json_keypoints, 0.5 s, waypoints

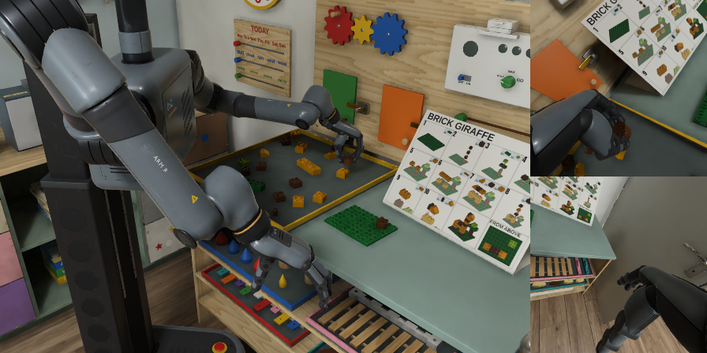R 395 -315 889, 0 0 -100, 100 0 0, 96, tips 17 -13 122, 29 106 123, 6 107 125, -18 107 121. L 525 410 802, 1 1 -100, -94 -35 -1, 22, tips 16 -25 123, 25 -65 125, 6 -64 124, -14 -42 56. Base. Camera 438 -987 1464, -11 88 -47, 99 12 -1
{"right": {"points": [394.7, -314.7, 1009.4, 336.7, -314.8, 889.4, 452.7, -314.8, 889.4], "thumb": [16.8, -12.7, 121.9], "index": [29.1, 106.0, 123.5], "middle": [5.6, 107.0, 124.6], "ring": [-18.0, 106.8, 121.1]}, "left": {"points": [523.4, 408.9, 921.9, 505.0, 402.4, 801.6, 544.7, 417.3, 802.2], "thumb": [16.1, -25.2, 123.3], "index": [25.1, -64.6, 124.9], "middle": [5.6, -63.6, 124.2], "ring": [-13.5, -42.4, 56.3]}, "base": [0.0, 0.0, 0.000]}

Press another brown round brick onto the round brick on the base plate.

{"right": {"points": [394.9, -315.1, 1009.2, 336.9, -315.1, 889.2, 452.9, -315.1, 889.2]}, "left": {"points": [604.7, 217.7, 916.7, 593.4, 213.6, 796.5, 618.5, 224.6, 796.9], "thumb": [22.1, -65.8, 105.3], "index": [23.1, -42.2, 116.0], "middle": [5.6, -43.7, 114.2], "ring": [-13.4, -42.1, 56.7]}}
